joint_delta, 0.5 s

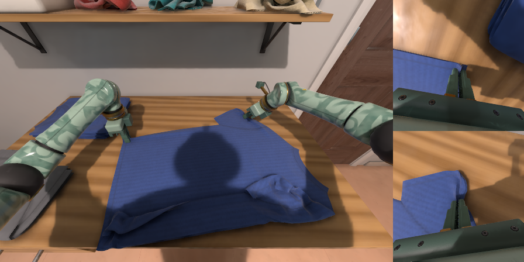R joints 99 34 -95 56 -95 54 -32, 761 -240 778, 45 33 -83, 59 -81 0, 3. L joints 72 33 -42 79 108 -139 1, 616 282 774, -1 0 -100, 99 17 -1, 4. Torso joints 172. Base. Head 0 45. Camera 226 0 1205, 71 0 -70, 0 -100 0

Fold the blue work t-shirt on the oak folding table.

R500496497495497500500498 L500495503490490504490498 B500500500
